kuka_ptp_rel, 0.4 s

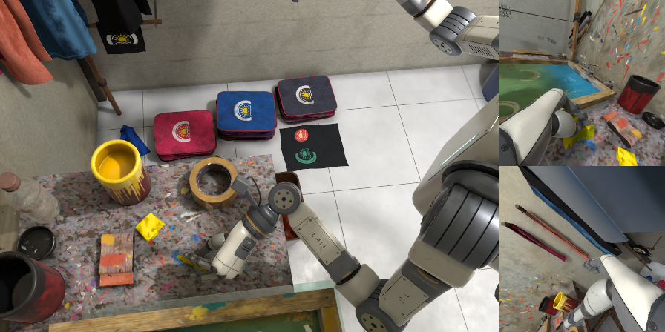R joints 34 29 -11 81 -83 57 -147, 555 -103 1048, -4 100 -9, 99 3 -12, 96, tips 15 -12 123, 21 106 124, 4 106 125, -13 107 122, -28 104 102. L joints -12 16 -5 115 -51 -93 138, 360 391 847, 64 46 -62, 50 -86 -12, 0, tips 7 -47 123, 22 -42 123, 5 -58 129, -10 -43 55, -22 -42 50. Torso joints 575. Camera 208 472 1658, 21 -35 -91, -79 -61 5

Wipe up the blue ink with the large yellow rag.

; hold
